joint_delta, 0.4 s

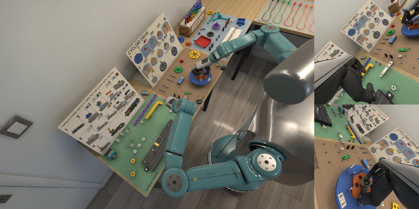R joints 80 58 -71 122 58 -65 38, 515 -189 59, 1 1 -100, 89 46 1, 16, tips 17 25 107, 18 67 108, 6 45 63. L joints 99 48 -79 123 61 -78 58, 516 143 125, 0 0 -100, -95 30 0, 22, tips 17 -21 107, 17 -72 108, 6 -43 75. Torso joints 210. Base. Camera 286 461 916, 36 -33 -87, -82 -55 -13

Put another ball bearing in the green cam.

R493500497498492506501485t500504498i501494498m500500500 L500500500500500500500499t499500500i500500500m500500499 B500500500
